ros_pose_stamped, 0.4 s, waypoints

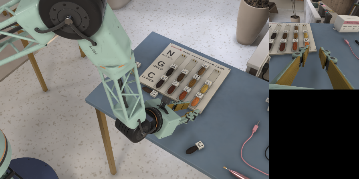R 666 618 79, 21 81 -55, 97 -25 0, 40. Camera 914 -45 1082, -38 49 -78, 81 58 -3
pose: {position: {x: 0.6657, y: 0.6180, z: 0.0793}, orientation: {x: -0.697, y: -0.538, z: -0.375, w: 0.291}}
gripper: {position: 0.0399}

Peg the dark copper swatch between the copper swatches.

pose: {position: {x: 0.7504, y: 0.5427, z: 0.0645}, orientation: {x: -0.736, y: -0.479, z: -0.401, w: 0.260}}
